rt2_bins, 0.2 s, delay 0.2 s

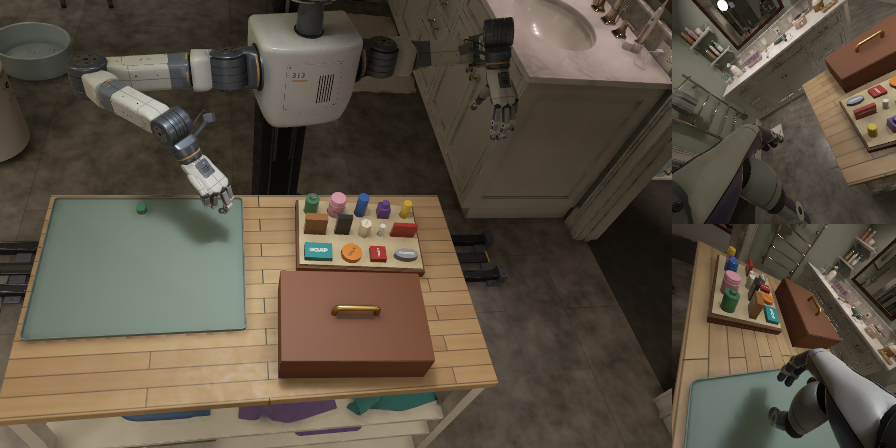R 381 -325 122, 1 1 -100, 80 60 2, 38, tips 15 20 124, 24 73 125, 6 73 126, -10 40 66, -22 39 60. L 400 391 299, 0 0 -100, -100 0 0, 96, tips 15 12 123, 21 -106 124, 4 -106 125, -13 -107 122, -28 -104 102. Base. Camera 1244 -475 1153, -55 32 -77, 33 93 15

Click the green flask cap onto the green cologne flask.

0 110 95 119 130 128 127 153 128 128 128 128 128 128 128 128 128 128 128 128 128 128 128 128 128 128 128 128 128 0 128 128 128 128 128 128 128 128 128 128 128 128 128 128 128 128 128 128
